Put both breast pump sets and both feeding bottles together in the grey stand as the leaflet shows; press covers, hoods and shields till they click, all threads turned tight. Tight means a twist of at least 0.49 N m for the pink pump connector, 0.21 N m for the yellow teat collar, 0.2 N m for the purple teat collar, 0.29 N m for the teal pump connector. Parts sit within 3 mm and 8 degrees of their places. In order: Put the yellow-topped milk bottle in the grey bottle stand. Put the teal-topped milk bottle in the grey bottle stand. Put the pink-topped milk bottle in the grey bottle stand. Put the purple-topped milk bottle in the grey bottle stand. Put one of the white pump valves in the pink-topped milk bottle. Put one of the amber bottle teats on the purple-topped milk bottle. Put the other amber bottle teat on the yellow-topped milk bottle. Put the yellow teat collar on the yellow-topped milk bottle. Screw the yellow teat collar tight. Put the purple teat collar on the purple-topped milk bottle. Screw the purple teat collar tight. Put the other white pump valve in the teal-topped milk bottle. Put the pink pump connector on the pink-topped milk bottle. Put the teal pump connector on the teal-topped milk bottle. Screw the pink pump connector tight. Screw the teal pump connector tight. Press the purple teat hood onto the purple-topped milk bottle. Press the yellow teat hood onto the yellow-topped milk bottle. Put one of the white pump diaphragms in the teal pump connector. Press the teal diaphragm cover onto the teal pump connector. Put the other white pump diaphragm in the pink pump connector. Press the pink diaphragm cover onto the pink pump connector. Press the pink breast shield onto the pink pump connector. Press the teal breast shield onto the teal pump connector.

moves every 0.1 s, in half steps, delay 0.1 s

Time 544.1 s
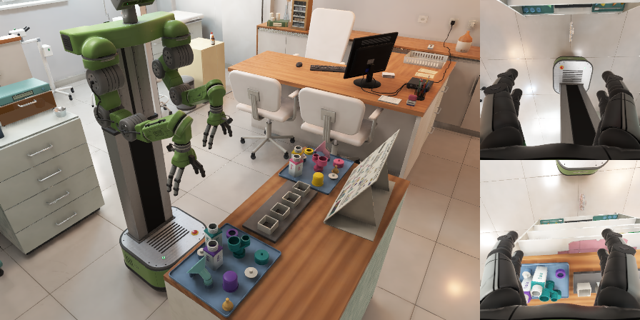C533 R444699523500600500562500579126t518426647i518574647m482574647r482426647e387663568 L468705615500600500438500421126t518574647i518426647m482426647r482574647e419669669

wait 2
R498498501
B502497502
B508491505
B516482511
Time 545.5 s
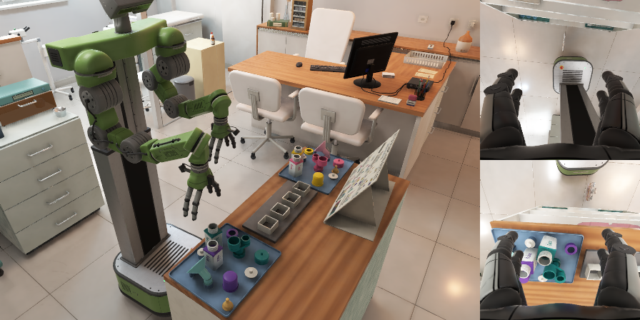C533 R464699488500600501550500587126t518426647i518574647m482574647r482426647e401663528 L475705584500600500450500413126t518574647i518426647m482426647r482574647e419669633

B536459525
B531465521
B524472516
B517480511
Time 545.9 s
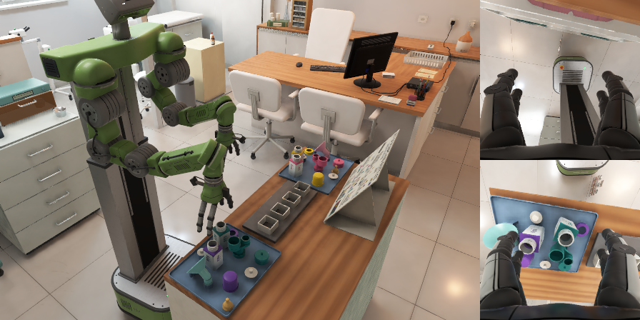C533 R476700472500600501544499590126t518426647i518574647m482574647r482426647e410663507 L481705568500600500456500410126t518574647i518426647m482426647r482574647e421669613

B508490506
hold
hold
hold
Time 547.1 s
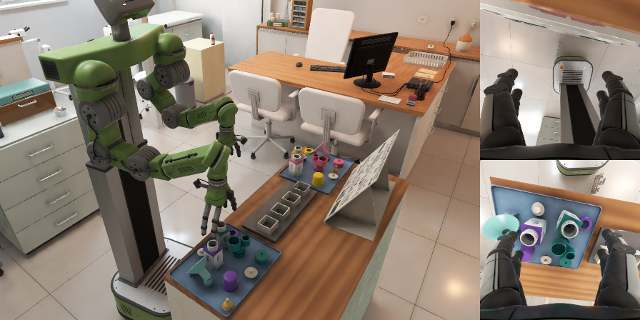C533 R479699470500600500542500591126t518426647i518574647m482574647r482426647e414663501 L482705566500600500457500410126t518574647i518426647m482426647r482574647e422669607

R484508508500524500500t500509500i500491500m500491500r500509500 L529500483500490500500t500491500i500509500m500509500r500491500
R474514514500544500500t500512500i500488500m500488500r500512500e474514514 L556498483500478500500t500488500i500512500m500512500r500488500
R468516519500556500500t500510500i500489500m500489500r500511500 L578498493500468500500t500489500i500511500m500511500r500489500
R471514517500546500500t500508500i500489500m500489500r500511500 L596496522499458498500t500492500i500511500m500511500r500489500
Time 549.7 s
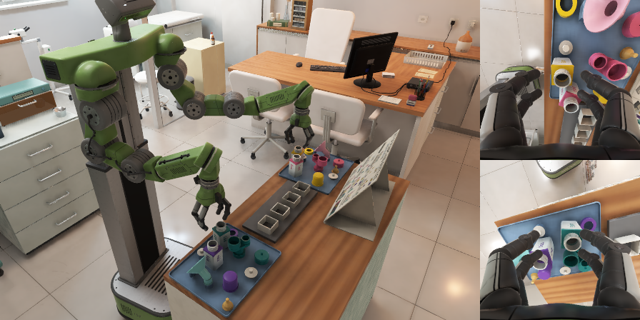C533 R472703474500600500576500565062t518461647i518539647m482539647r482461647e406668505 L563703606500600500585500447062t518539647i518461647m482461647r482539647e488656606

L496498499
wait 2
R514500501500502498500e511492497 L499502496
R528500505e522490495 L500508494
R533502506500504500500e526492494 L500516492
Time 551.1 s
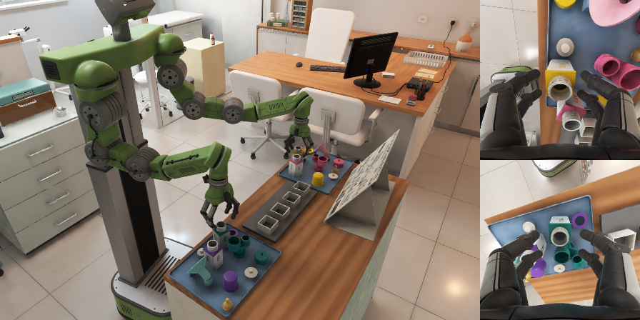C533 R479704476500600500577500564062t518461647i518539647m482539647r482461647e412666504 L564715605500600500585500448062t518539647i518461647m482461647r482539647e487662605

hold
R496498499
hold
hold
hold
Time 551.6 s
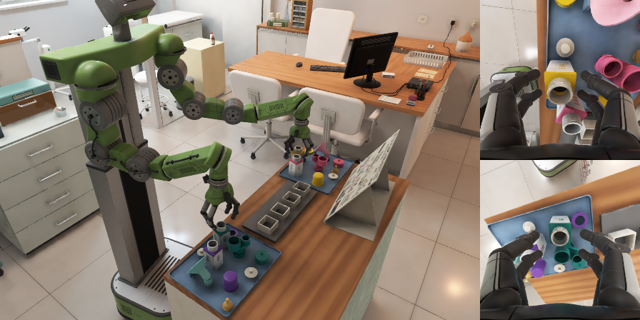C533 R479703475500600500577500564062t518461647i518539647m482539647r482461647e412666504 L564716605500600500585500448062t518539647i518461647m482461647r482539647e487663605

R498504500500502500500
R498510500
R496516499500502498500e498506501
R496524499500502498500e496508501
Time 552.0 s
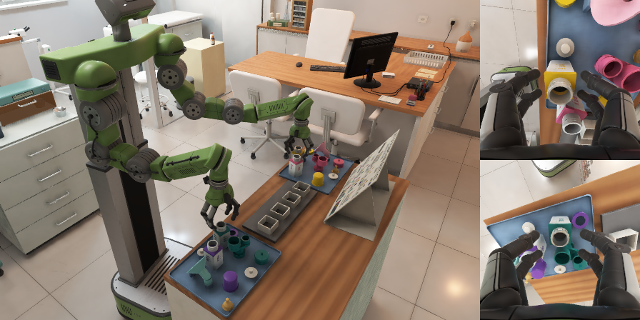C533 R479705475500600500578500563062t518461647i518539647m482539647r482461647e412667504 L564717605500600500585500448062t518539647i518461647m482461647r482539647e487663605

R496532501
R498536500
R498534500
R498530500
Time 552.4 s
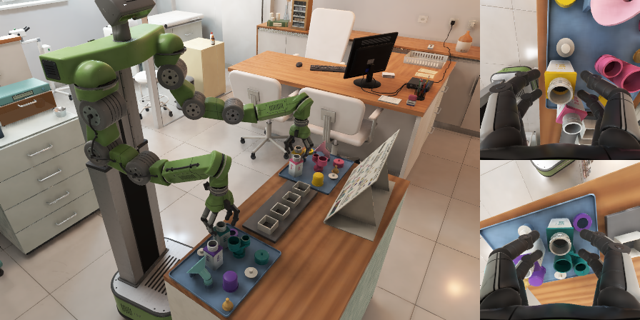C533 R479712475500600500578500562062t518461647i518539647m482539647r482461647e410670504 L564716605500600500585500448062t518539647i518461647m482461647r482539647e487663605

R496522499
R496514499
hold
hold
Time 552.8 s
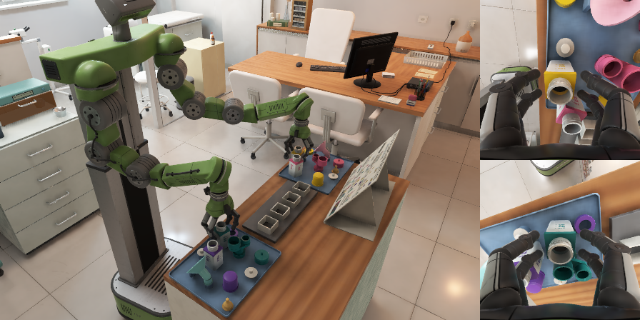C533 R479717475500600500578500562062t518461647i518539647m482539647r482461647e410673504 L564717605500600500585500448062t518539647i518461647m482461647r482539647e487663605

hold
Rt500506500i500494500m500494500r500506500 Lt500494500i500506500m500506500r500494500
Rt500511500i500489500m500489500r500511500 Lt500489500i500511500m500511500r500489500
Rt500512500i500488500m500488500r500512500 Lt500488500i500512500m500512500r500488500
Rt500513500i500488500m500488500r500512500 Lt500488500i500512500m500512500r500488500
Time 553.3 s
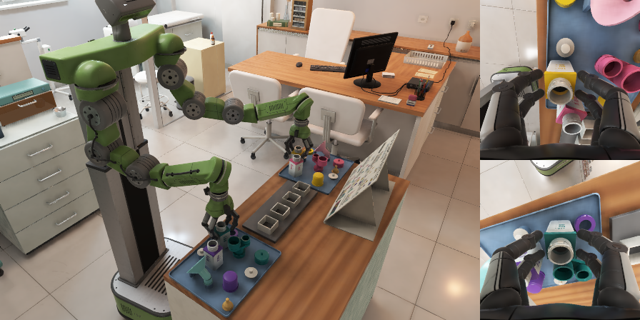C533 R479717475500600500578500562048t518468647i518533647m482533647r482467647e410673504 L564717605500600500585500448048t518532647i518468647m482468647r482532647e487663605

Rt500501500i500499500m500498500r500505500 Lt500499499i500502499m500502499r500498499
R498500501t500514495i500480494m500480494r500519494 Lt500486496i500521494m500520494r500480494
Rt500526489i500461483m500462483r500536484 Lt500473489i500539483m500538483r500463483
R498500500t500536482i500450472m500450472r500548473 Lt500464483i500549473m500549473r500451473
R498492500t500535483i500451473m500451473r500547474 L498488500i500548474r500452475
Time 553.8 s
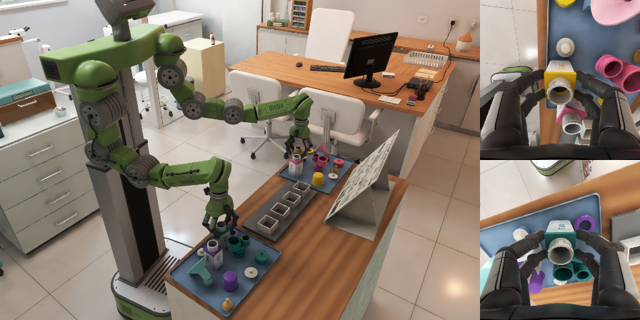C533 R479717475500600500578500562042t518472647i518530647m482530647r482472647e410673504 L564717605500600500585500448042t518529647i518471647m482471646r482529646e487663605

R498480500t500534484i500451474m500452474r500546475 L498470500t500466484m500548474r500453475
R501462502 L496440499m500548475r500454476
R507442504 L496404499
R528440513500496500500e532452496 L497384497500494500500e511462499
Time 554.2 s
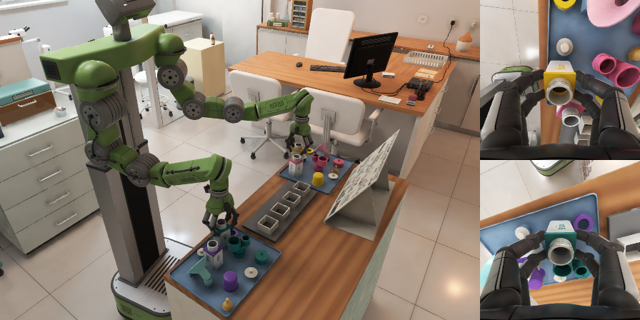C533 R480713476500600500578500562041t518473646i518530646m482529646r482472646e410671504 L564711605500600500585500448041t518528646i518471646m482471646r482528646e487660605

R556456524500490500500 L496384493500486500500
R581474537500484500500 L494408474500476502500
R597484543500480500500e580470501 L487442443501466502500
R602488546500478498500e585468505 L479476410501452502500
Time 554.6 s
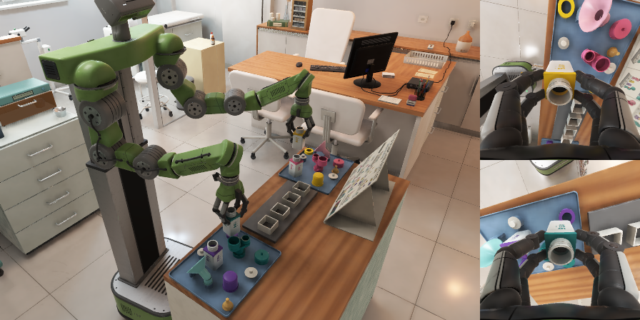C533 R490703481500600500574500567041t518473646i518530646m482529646r482472646e420663503 L563688602501600500590499457041t518528646i518471646m482471646r482528646e489650604

R602490546501476496500 L471498384500436502500
R593490542501480496500 L466508372500426500500
R578488536501484496500 L465508368500422500500
R557492529499488496500 L463512367498420500500
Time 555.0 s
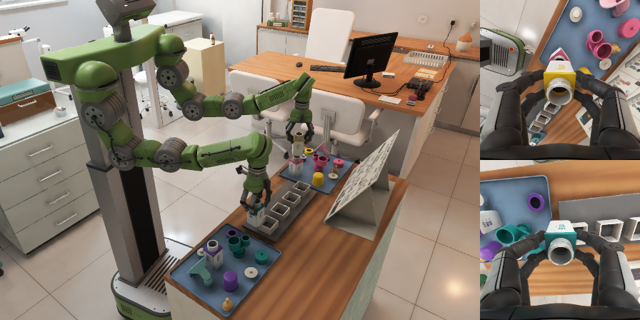C533 R512702490499600500563500578041t518473646i518530646m482529646r482472646e438656505 L559687580501600501600499499041t518528646i518471646m482471646r482528646e487652593

R535494517499494496500 L465512368498418500500
R518496511 L467512368500422500500
L467512370500428500500
R500498500500498498500 L469520385498440500500
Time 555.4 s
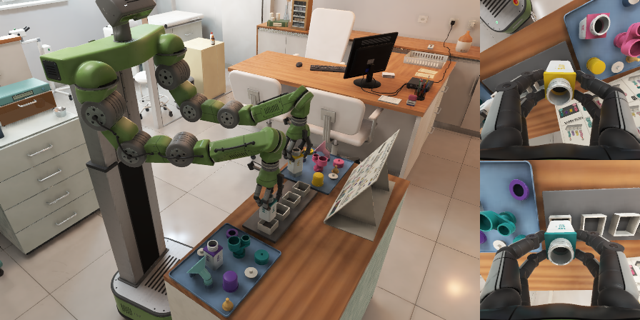C533 R522701495500600500558500581041t518473646i518530646m482529646r482472646e446652506 L552690552501600501584499555041t518528646i518471646m482471646r482528646e485655579

R497500497 L476536416498456500500
L484542449498472500500
L491538477496486499500
L497524497496494499500
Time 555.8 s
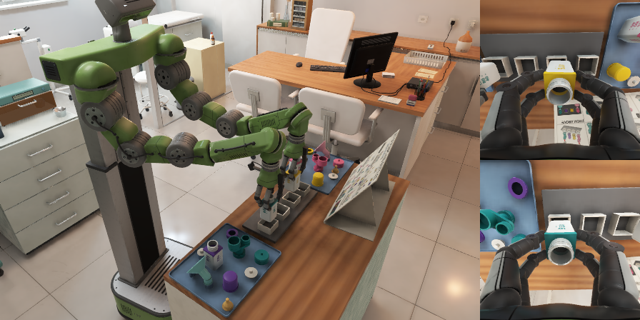C533 R522701494501600500558499582041t518473646i518530646m482529646r482472646e446652506 L548697532500600502560499580041t518528646i518471646m482471646r482528646e485660569

L497510505498498500500
hold
hold
hold
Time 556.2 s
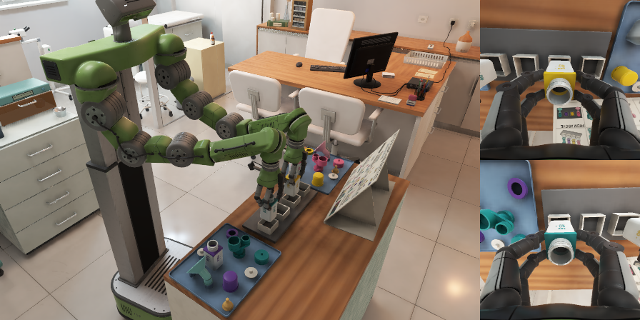C533 R522701495501600500558499582041t518473646i518530646m482529646r482472646e446652506 L548701531500600500558500582041t518528646i518471646m482471646r482528646e484663569

hold
hold
L495496503
hold
hold
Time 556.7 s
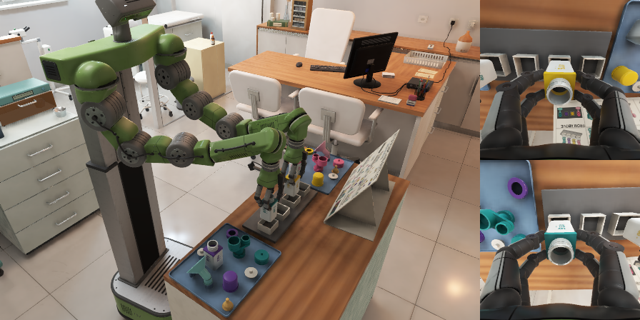C533 R522701494501600500558499582041t518473646i518530646m482529646r482472646e446652506 L548701531500600500558500582041t518528646i518471646m482471646r482528646e484663569

hold
R496502499 L498502501
R496508499 L498508500
R496518499498500500500 L499516498500502500500
R498524500 L499524498
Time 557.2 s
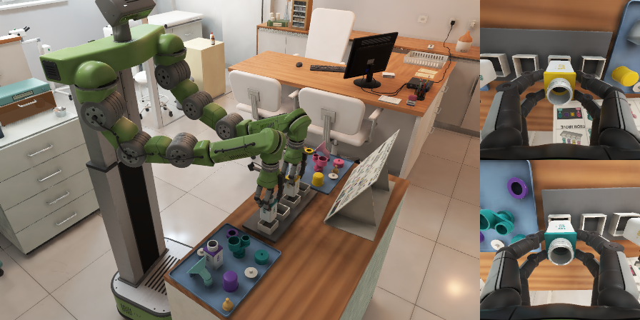C533 R522702494501600500558499582041t518473646i518530646m482529646r482472646e446653506 L548702531500600500558500582041t518528646i518471646m482471646r482528646e484663569

R498530501 L498532501
R496536501 L498534501
R496534501 L498534501
R496530499 L496528501
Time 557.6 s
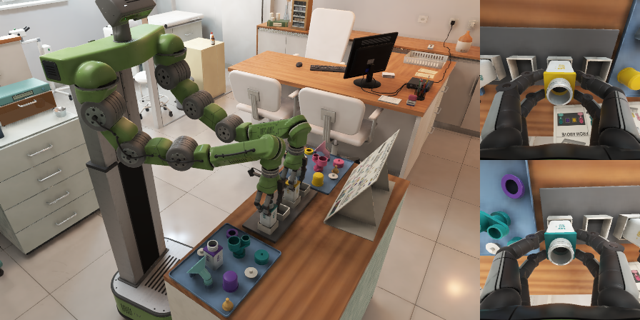C533 R522708494501600500557500582041t518473646i518530646m482529646r482472646e445657506 L548708531500600500559500581041t518528646i518471646m482471646r482528646e484666569

R498520500 L495520503
R496512501 L495512503
hold
R496500501
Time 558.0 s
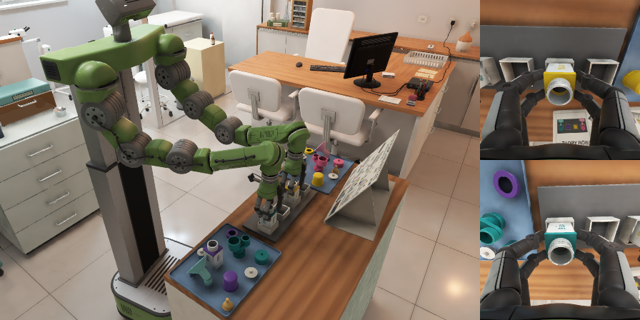C533 R522713494501600500558500582041t518473646i518530646m482529646r482472646e445659506 L548714531500600500559500581041t518528646i518471646m482471646r482528646e483668570

hold
L498498501
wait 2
Rt500526490i500461483m500461483r500536484 Lt500474490i500539483m500538484r500463485
Rt500509498i500485497m500486497r500513497 Lt500491498i500515497m500514497r500486497
Rt500499500i500500501m500500501r500500501 Lt500501500i500500501m500500501r500500501
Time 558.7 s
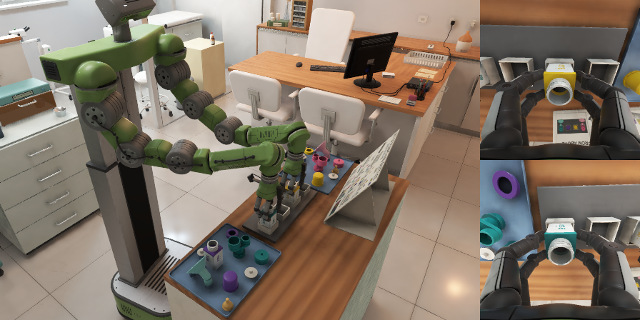C533 R522714494501600500558500582041t518473646i518530646m482529646r482472646e445660506 L548714531500600500559500581041t518528646i518471646m482471646r482528646e483668570

Rt500499500i500501500m500501500r500499500 Lt500501500i500499500m500499500r500501500
Rt500499500i500502500m500502500r500499500 Lt500501500i500498500m500499500r500501500
Rt500499499i500502499m500502499r500499499 Lt500501499i500498499m500498499r500501499
Rt500495500i500505500m500505500r500495500 Lt500505500i500495500m500495500r500505500
Rt500490500i500508500m500508500r500491500 Lt500510500i500492500m500491500r500510500
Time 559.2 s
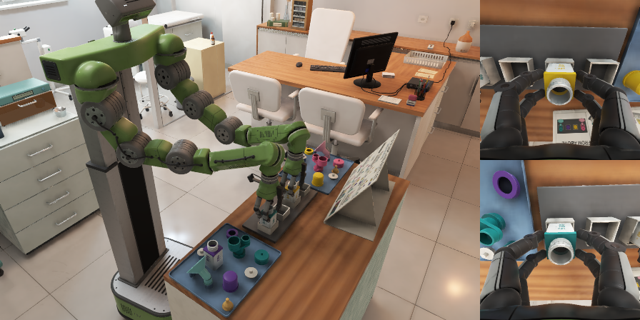C533 R522714494501600500558500582047t518470646i518533647m482533647r482469647e445660506 L548714531500600500559500581047t518531646i518468647m482468647r482531647e483668570

Rt500492501i500506500m500506500r500492500 Lt500507501i500494500m500493500r500508500
Ri500503500r500495500 Lm500496500
R498496501t500499500 L496494501r500501500
R498482501 L496482501
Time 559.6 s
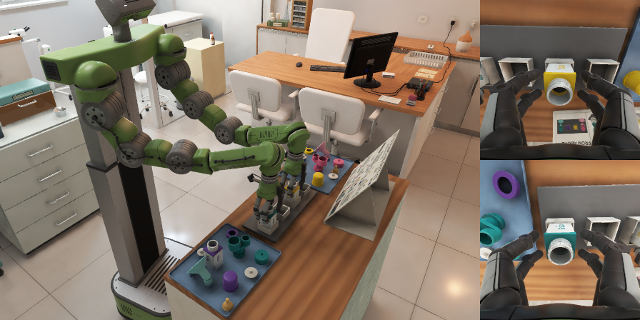C533 R522714494501600500558500582062t518461647i518539647m482539647r482462647e445660506 L548714531500600500559500581062t518539647i518461647m482461647r482539646e483668570

R498462500500498500500 L498466501
R495436497500496500500 L497440503
R489418493500492500500 L498422508500502502500
R470432480500478500500 L502430525500504502500
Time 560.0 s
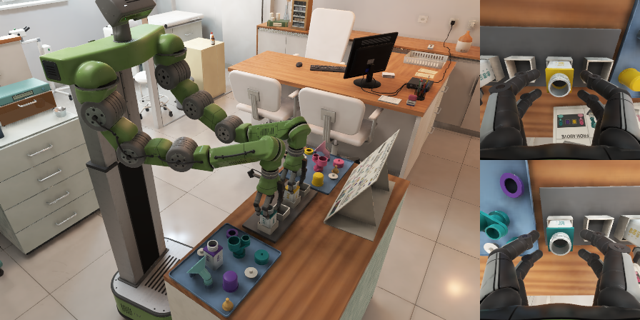C533 R522706494501600500556500583062t518461647i518539647m482539647r482461647e445656506 L548707531500600500559500581062t518539647i518461647m482461647r482539647e484665569

R450460463500460502500 L505452547500508500500
R424490440500438502500 L510480577500514500500
R408508423500420502500 L517502603502518500500
R399516417501406504500 L520514616502520500500
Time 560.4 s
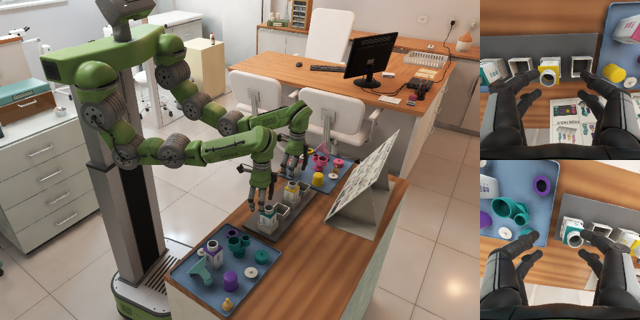C533 R512697486502600500531500595062t518461647i518539647m482539647r482461647e438653503 L550697541500600500563500577062t518539647i518461647m482461647r482539647e485662574

R397518417499400504500 L522514619502522500500
R396520414499400504500e433508479 L522516619500522500500
R397520417499404504500e441522479 L522516617500522500500
R407516425499420504500e453530482 L519514604502518500500
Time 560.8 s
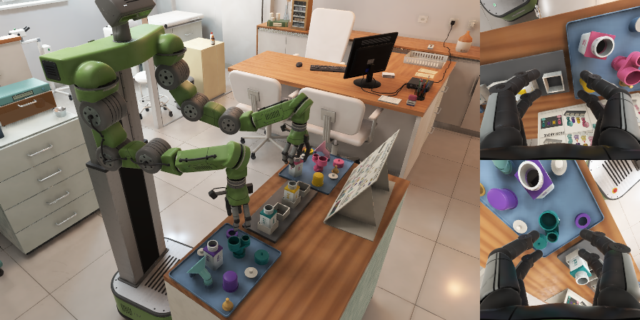C533 R491700468501600500462500593062t518461647i518539647m482539647r482461647e421654499 L555700565500600500575500566062t518539647i518461647m482461647r482539647e486665587

R421514435500438502500 L514512584502512500500
R444510453500458502500 L510508560500508498500
R464508472500476502500 L505502536500504498500
R483504487 L502500517
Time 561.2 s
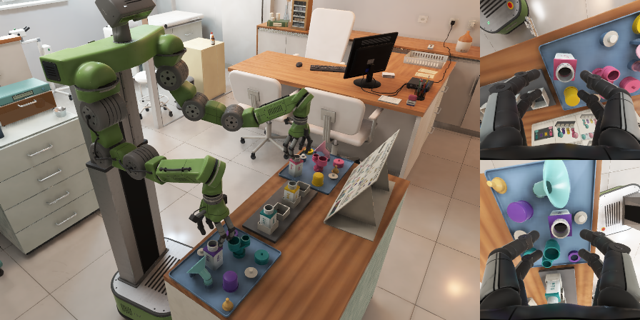C533 R475703455501600501424500565062t518461647i518539647m482539647r482461647e412658496 L559703584500600500581501558062t518539647i518461647m482461647r482539647e487666596

R493502496
hold
hold
R498498501 L496498501
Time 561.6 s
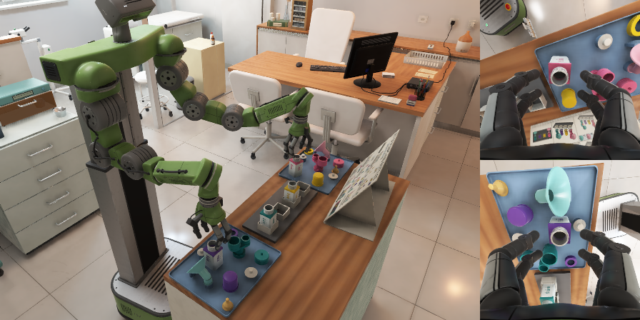C533 R473704453500600500421500562062t518461647i518539647m482539647r482461647e411658496 L560703586500600500582500558062t518539647i518461647m482461647r482539647e487666596

hold
hold
R498498501
hold
R498498501
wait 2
R498502500 L496502499
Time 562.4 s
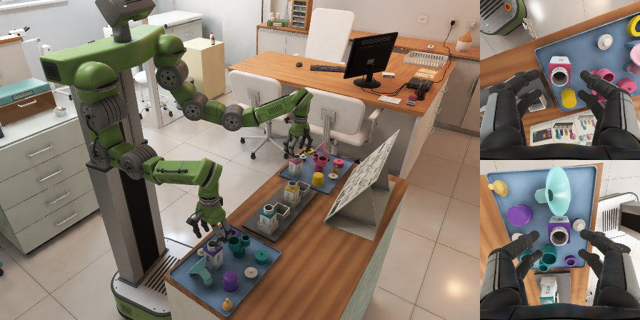C533 R473704453500600500422500562062t518461647i518539647m482539647r482461647e411658496 L560703586500600500582500558062t518539647i518461647m482461647r482539647e487666596

R498508500 L498506500
R498516500e505524497 L498516500e502500499
R498526500 L498524500
R498532500498502500500 L496532501
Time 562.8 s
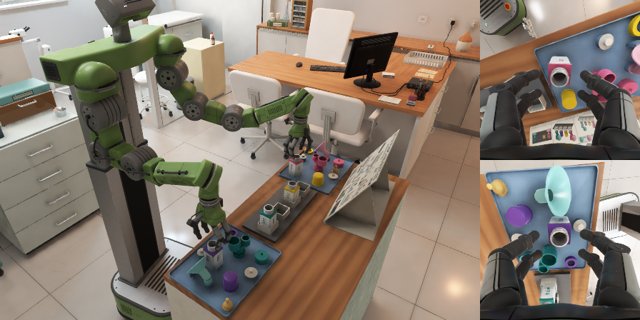C533 R473705453500600500422500562062t518461647i518539647m482539647r482461647e411660496 L560705586500600500582500558062t518539647i518461647m482461647r482539647e487667596

R498536500 L498532500
R498536501500500500500 L498532501
R498530501e500508500 L498530501
R498522500 L496522501
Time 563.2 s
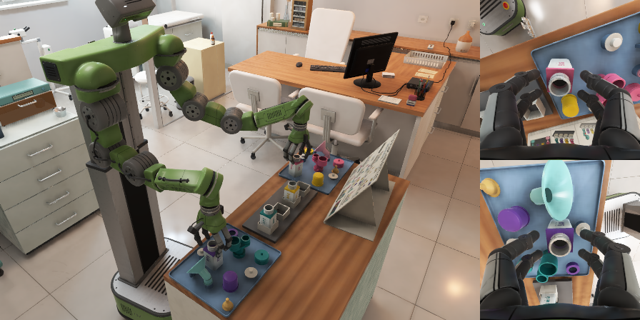C533 R473713453500600500422500562062t518461647i518539647m482539647r482461647e411665496 L560713586500600500582500558062t518539647i518461647m482461647r482539647e486670596

R498514500 L496514499
R498506500
L498500501
hold
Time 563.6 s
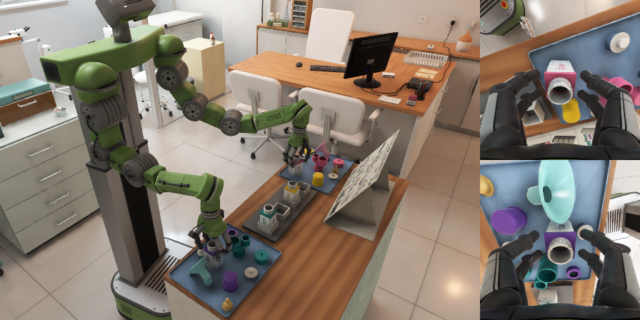C533 R474717453500600500422500562062t518461647i518539647m482539647r482461647e411666496 L560716586500600500582500558062t518539647i518461647m482461647r482539647e485672597

hold
Rt500503500i500497500m500497500r500503500 Lt500497500i500503500m500503500r500497500
Rt500508500i500492500m500492500r500508500 Lt500491500i500508500m500508500r500492500
Rt500512500i500488500m500488500r500512500 Lt500488500i500512500m500512500r500488500
Rt500512500i500488500m500488500r500512500 Lt500488500i500512500m500512500r500488500
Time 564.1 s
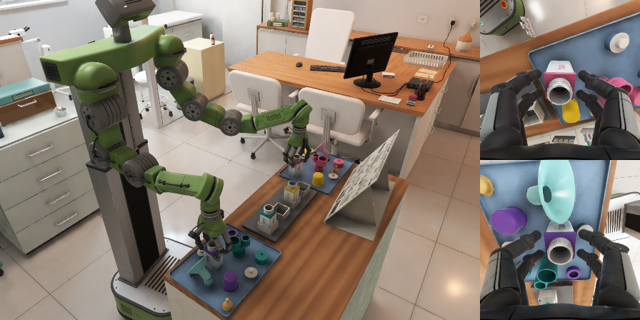C533 R474717453500600500422500562053t518466647i518535647m482535647r482465647e411666496 L560716586500600500582500558053t518534647i518465647m482465647r482535647e485672597

Rt500512500i500487500m500488500r500512500 Lt500487500i500512500m500512500r500488500
Rt500506499i500490498m500491498r500509498 Lt500493498i500509498m500509498r500492498
Rt500519493i500471489m500471490r500528490 Lt500480492i500529489m500528490r500473490
Rt500531485i500455476m500455477r500544477 Lt500468485i500546477m500545477r500457478
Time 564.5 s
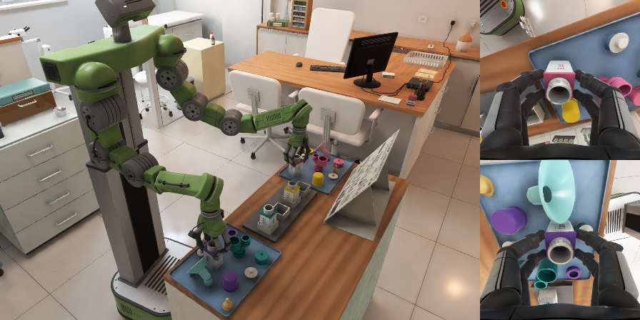C533 R474716453500600500422500562043t518471648i518530648m482530648r482471647e411666496 L560716586500600500582500558044t518528648i518469648m482469647r482529647e485672597

R498496501t500535483i500451473m500451473r500548473 L498496500t500464482i500549473m500549473r500453474
R496480501m500452474 L498486500t500465483m500548474
R496458501r500547474 L496472499i500548474r500454475
R498424500e512466493 L495452495500504500500t500466484e504488499
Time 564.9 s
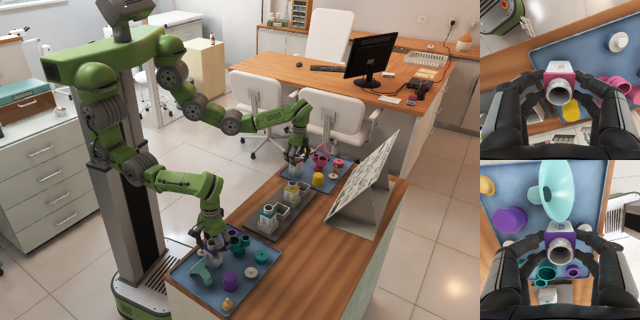C533 R473714453500600500422500562041t518472646i518529647m482529647r482472646e410666496 L560715586500600500582500558041t519527646i518470646m482471646r482528646e485672597

R504396501i500452474e512478493 L498438483500514500500e513464489
R523392508 L500446459500536500500
R548404516 L500464436500560500500
R578426526501498502500 L500482426500576500500
